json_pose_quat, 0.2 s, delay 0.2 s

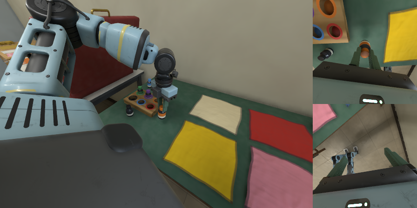R 348 -400 186, 1 0 -100, -1 -100 0, 110. L 438 339 120, -1 0 -100, 1 -100 0, 24. Base. Head 52 40. Camera 189 67 448, 47 60 -64, 79 -62 0
{"right": {"position": [0.348, -0.400, 0.186], "rotation": [0.001, -1.000, 0.004, -0.005], "gripper": 0.110}, "left": {"position": [0.438, 0.339, 0.120], "rotation": [0.002, 1.000, 0.005, -0.005], "gripper": 0.024}, "base": [0.000, 0.000, 0.000], "head": [0.906, 0.699]}

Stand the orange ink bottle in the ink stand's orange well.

{"left": {"position": [0.481, 0.411, 0.120], "rotation": [-0.001, 1.000, 0.000, -0.003], "gripper": 0.020}, "head": [0.905, 0.699]}
